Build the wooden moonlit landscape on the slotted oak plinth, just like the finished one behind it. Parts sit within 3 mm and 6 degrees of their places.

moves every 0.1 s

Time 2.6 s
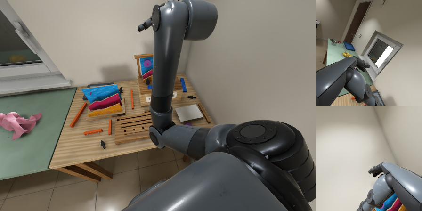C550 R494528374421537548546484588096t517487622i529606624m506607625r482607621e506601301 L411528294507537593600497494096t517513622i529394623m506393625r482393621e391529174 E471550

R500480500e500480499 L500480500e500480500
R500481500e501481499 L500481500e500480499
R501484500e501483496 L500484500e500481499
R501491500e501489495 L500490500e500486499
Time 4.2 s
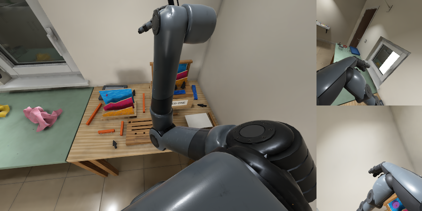C550 R494530374421537548546484588096t517487622i529606623m506607625r482607621e507601299 L411530294507537593600497494096t517513622i529394623m506393625r482393621e391529174 E471550

B514501556
B515501562
L500500499 B517501567
R499499499 B518501572
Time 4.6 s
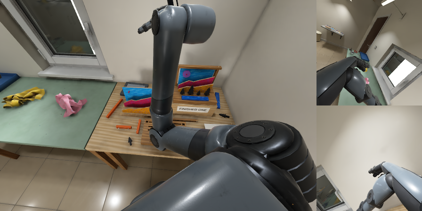C550 R494530374421537548546484588096t517487622i529606623m506607625r482607621e509601298 L411530294507537593600497494096t517513622i529394623m506393625r482393621e390529176 E471550

L499500499 B519501576
B520502579
B520502582
B520502581
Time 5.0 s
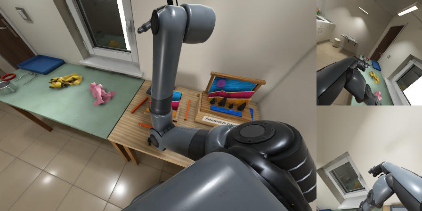C550 R494530374421537548546484588096t517487622i529606623m506607625r482607621e510601298 L411530294507537593600497494096t517513622i529394623m506393625r482393621e390529176 E471550

B520502581
B520502579
B520502577
B519502573
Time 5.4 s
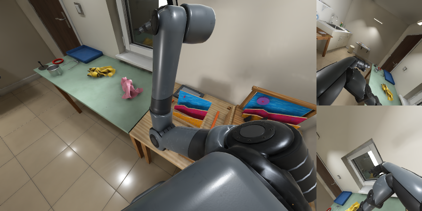C550 R494530374421537548546484588096t517487622i529606623m506607625r482607621e510601298 L411530294507537593600497494096t517513622i529394623m506393625r482393621e390529175 E471550

B518502570
B516501564
B515501558
L501499500 B513501553
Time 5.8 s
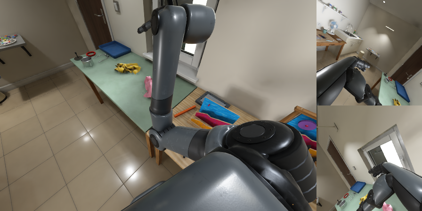C550 R494530374421537548546484588096t517487622i529606623m506607625r482607621e509601299 L411530294507537593600497494096t517513622i529394623m506393625r482393621e391529175 E471550

B511501547
R501500500 B509501539
R502500499 B508501530
L502499500 B506501522
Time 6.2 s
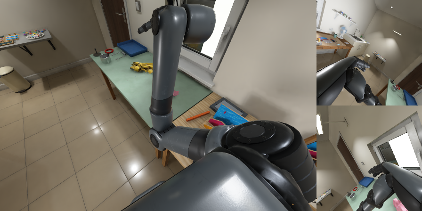C550 R494530374421537548546484588096t517487622i529606623m506607625r482607621e508601299 L411530294507537593600497494096t517513622i529394623m506393625r482393621e391529174 E471550

B503501513
R502500501 L502500501
B500501497
B500501490
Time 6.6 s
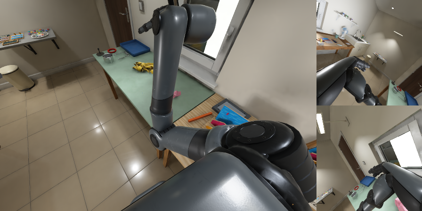C550 R494530374421537548546484588096t517487622i529606623m506607625r482607621e507601300 L411530294507537593600497494096t517513622i529394623m506393625r482393621e391528173 E471550

B500501482
B500501474
R501500501 B500501467
R502500500 B500501460
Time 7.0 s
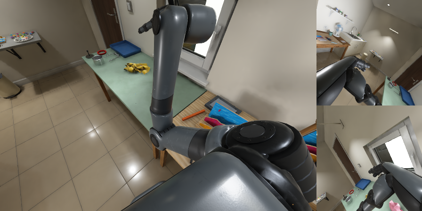C550 R494530374421537548546484588096t517487622i529606623m506607625r482607621e506601299 L411530294507537593600497494096t517513622i529394623m506393625r482393621e392528172 E471550

B500501455
L501499501 B501501449
R501500500 B501501444
L500500501 B500501438
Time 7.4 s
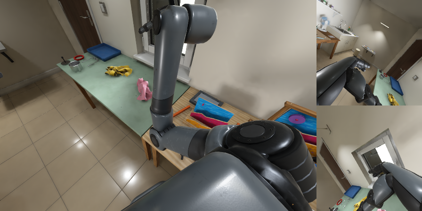C550 R495530374421537548546484588096t517487622i529606623m506607625r482607621e507601300 L412530294507537593600497494096t517513622i529394623m506393625r482393621e391528174 E471550

B500501434
B501501429
B501501425
B501501422
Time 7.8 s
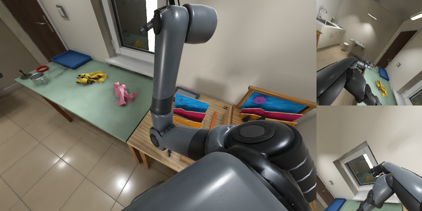C550 R495530374421537548546484588096t517487622i529606623m506607625r482607621e505601300 L411530294507537593600497494096t517513622i529394623m506393625r482393621e393528171 E471550

B501501420
R501500500 L501500500 B501501417
B501501416
B501501416
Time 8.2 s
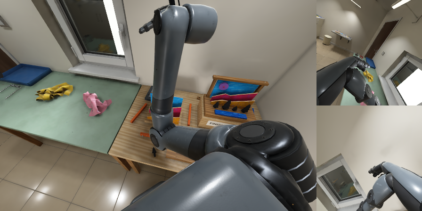C550 R495530374421537548546484588096t517487622i529606623m506607625r482607621e507601300 L412530295507537593600497494096t517513622i529394623m506393625r482393621e391528174 E471550

B501501416
B502501416
B502501417
B501501419
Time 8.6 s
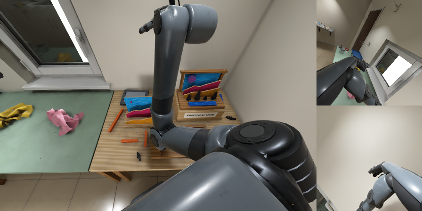C550 R495530374421537548546484588096t517487622i529606623m506607625r482607621e505601299 L412530294507537593600497494096t517513622i529394623m506393625r482393621e393528170 E471550

B501501421
R501499499 B501501425
B502502428
B502502433
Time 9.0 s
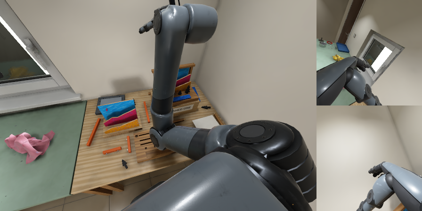C550 R495530374421537548546484588096t517487622i529606623m506607625r482607621e505601300 L412530295507537593600497494096t517513622i529394623m506393625r482393621e392528171 E471550

B502502437
B501502442
B501502448
R500499499 B501502454
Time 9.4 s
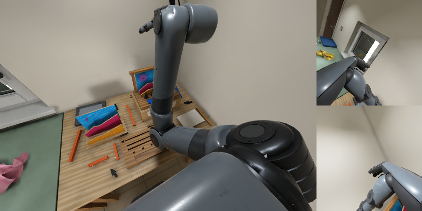C550 R495530374421537548546484588096t517487622i529606623m506607625r482607621e507601299 L412530294507537593600497494096t517513622i529394623m506393625r482393621e391528174 E471550

B502502461
R498500500 L499500499 B502502466
B501502472
B501502479
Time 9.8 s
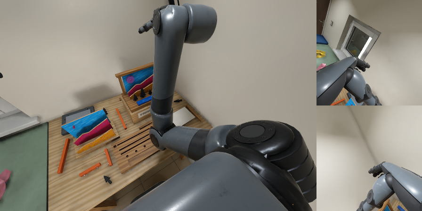C550 R494530374421537548546484588096t517487622i529606623m506607625r482607621e506601299 L411530294507537593600497494096t517513622i529394623m506393625r482393621e392528173 E471550

B501502488
R499500499 L499500498 B500502495
L498500499
hold
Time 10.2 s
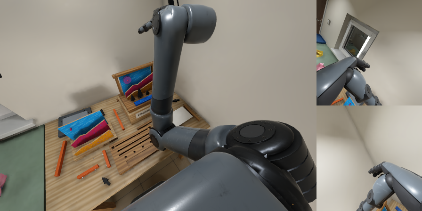C550 R494530374421537548546484588096t517487622i529606623m506607625r482607621e507601299 L411530294507537593600497494096t517513622i529394623m506393625r482393621e391529174 E471550

hold
hold
hold
hold
B500500500 E501500
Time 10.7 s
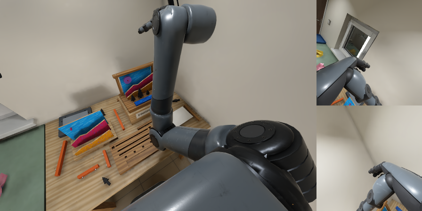C550 R494530374421537548546484588096t517487622i529606623m506607625r482607621e507601299 L411530294507537593600497494096t517513622i529394623m506393625r482393621e391529174 E471550

E514504
E541513
E570522
E586527
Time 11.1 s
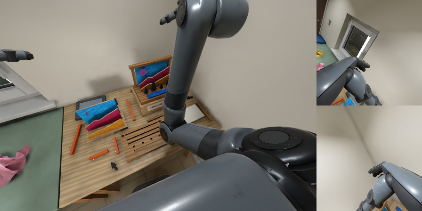C553 R521529374431537562561484577096t517487622i529606623m506607625r482607621e519600298 L425529311524537590597497475096t517513622i529394623m506393625r482393621e382527196 E482553

E579524
E553516
hold
hold
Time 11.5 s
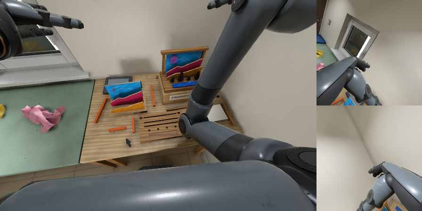C557 R553528367447537576577484562096t517487622i529606623m506607625r482607621e534599293 L445528327544537582589497454096t517513622i529394623m506393625r482393621e377526225 E495557

hold
hold
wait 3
Rt517509502i501507497m500503500r500501500
Rt548538497i502518491m500516497r499508497
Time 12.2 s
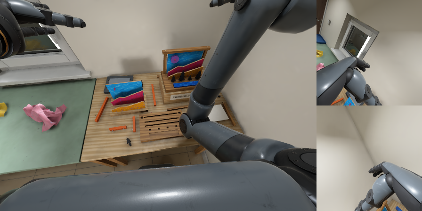C557 R554528367447537577578484561096t526492624i529609622m506609625r482608621e534598293 L445528328544537582588497454096t517513622i529394623m506393625r482393621e377526226 E496557

Rt560568480i503530480m500532489r498520491
Rt539588460i503529477m500532485r497525486
Rt498583454i502518484m500528481r497526482
Rt479553469i501506493r498517486
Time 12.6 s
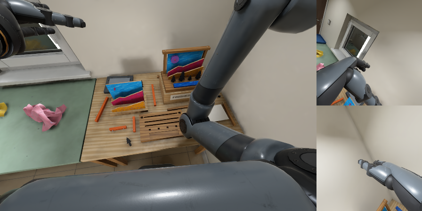C557 R554528367447537577578484561038t576589580i533640600m506647607r479637604e534598293 L445528328544537582588497454096t517513622i529394623m506393625r482393621e377526226 E496557

Rt484521489i500503496m500507494r499506495
Rt492503502i500498502m500492507r500498502
Rt494493511i499490509m500446523r503475516
Rt487487515i497476519m500401499r507423512
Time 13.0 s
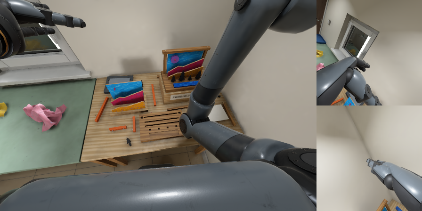C557 R554528367447537577578484561022t562598580i533638602m506635616r479634607e534598293 L445528328544537582588497454096t517513622i529394623m506393625r482393621e377526226 E496557

Rt478482515i497473518m500404457r508402472
Rt478484509m500444440r505428445
Rt486491503i499490505m500486459r501472449
Rt494495502
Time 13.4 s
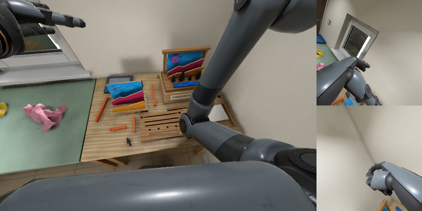C557 R554528367447537577578484561000t538580594i530611620m506540567r487537565e534598293 L445528328544537582588497454096t517513622i529394623m506393625r482393621e377526226 E496557

Rt497498501m500500496r500500494
Rm500500498r500501495
R500502501500500499500t499499501
R501506502499499495500t499499500
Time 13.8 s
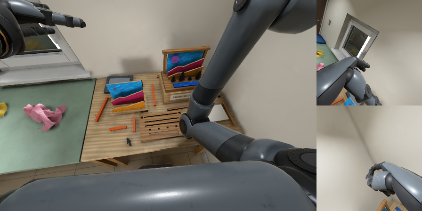C557 R554529367448538576577483561000t536578595i530610620m506540565r487538559e535599293 L445528328544537582588497454096t517513622i529394623m506393625r482393621e377526226 E496557

R503511504497498490500e505504498
R505518506496497486500e507505497
R506524508495495482500e510508495
R508530509493493477500e514510494
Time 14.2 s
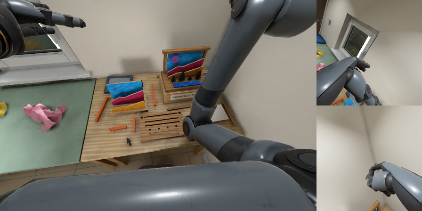C557 R556538370455555570567470567000t535577595i530610620m506540565r487538559e538601292 L445528328544537582588497454096t517513622i529394623m506393625r482393621e377526226 E496557

R511536510492492473500e516511492
R514541509491491470500e518513489
R517545508490489468500e520513488
R520549506489486466500e521514486
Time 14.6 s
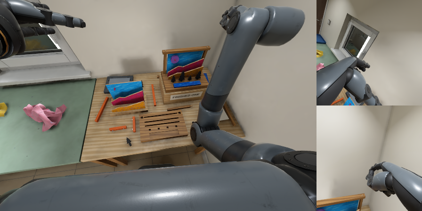C557 R562555373474578557543456579000t535577595i530610620m506540565r487538559e546607287 L445528328544537582588497454096t517513622i529394623m506393625r482393621e377526226 E496557

R523551503489484465500e522514484
R526553501488483465500e523513482
R528553499488482465500e523512481
R530551496488480466500e523511480
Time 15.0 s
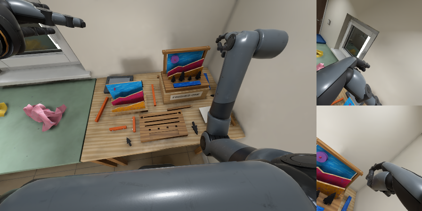C557 R574578373508592540497461592000t535577595i530610620m506540565r487538559e556612280 L445528328544537582588497453096t517513622i529394623m506393625r482393621e377526226 E496557

R530549493488479469500e522510480
R531546492489479471500e521508479
R530543491490480473500e520507480
R528539490490481475500e519505481
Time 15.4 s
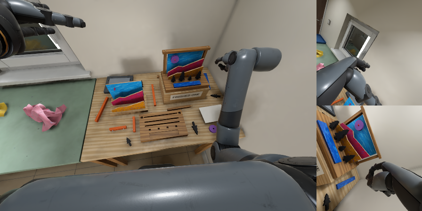C557 R590601370541586531452491588000t535577595i530610620m506540565r487538559e565616271 L445528328544537582588497453096t517513622i529394623m506393625r482393621e377526226 E496557

R526534489491482478500e516503483
R523529490492483482500e514502485
R519524491493485485500e512501487
R516519492494488488500e510501489
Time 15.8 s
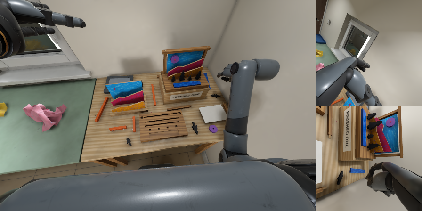C557 R600613366555577533434516573000t535577595i530610620m506540565r487538559e572617263 L445528328544537582588497453096t517513622i529394623m506393625r482393621e377526226 E496557

R512514494496491492500e508500492
R507508496497495495500e505500495
R503503498499498497500e502500498
R501501499
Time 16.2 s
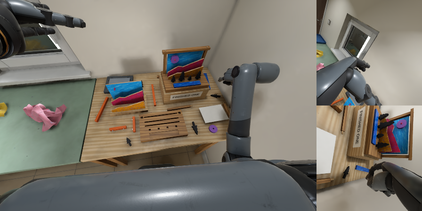C557 R603616364558574535430523568000t535577595i530610620m506540565r487538559e574617261 L445528328544537582588497454096t517513622i529394623m506393625r482393621e377526226 E496557

hold
hold
R499492502499500500500
R499485506
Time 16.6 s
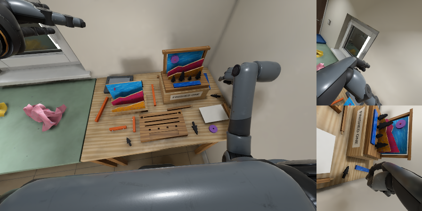C557 R603615364558574534430523568000t535577595i530610620m506540565r487538559e574617262 L445528328544537582588497454096t517513622i529394623m506393625r482393621e377526226 E496557

R496488518498500500500
R494497530496500500500
R493509536496500500500
R493519538497500500500
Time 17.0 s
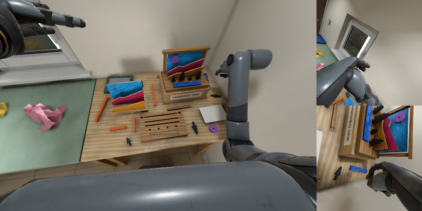C557 R601614377558576530430527566000t535577595i530610620m506540565r487538559e576613273 L445528328544537582589497454096t517513622i529394623m506393625r482393621e377526226 E496557

R494523538498499500500
R495524537499498501500e495489523
R495525536499496502500e495487523
R496527535498495503500e498485524
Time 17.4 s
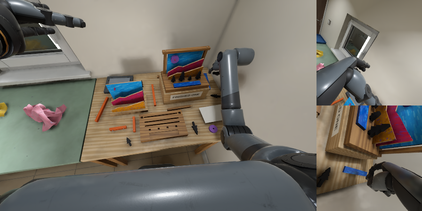C557 R599624392556577530428528564000t535577595i530610620m506540565r487538559e575607284 L445528328544537582589497454096t517513622i529394623m506393625r482393621e377526226 E496557

R498530533498495503500
R499532530498495502500
R500531523499496502500
R500528517
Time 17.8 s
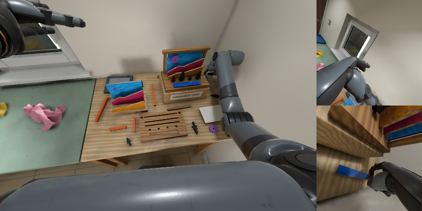C557 R598638406551580530423528558000t535577595i530610620m506540565r487538559e574599294 L445528328544537582589497454096t517513622i529394623m506393625r482393621e377526226 E496557

R500521511
R500514506501499500500
R500508502
hold
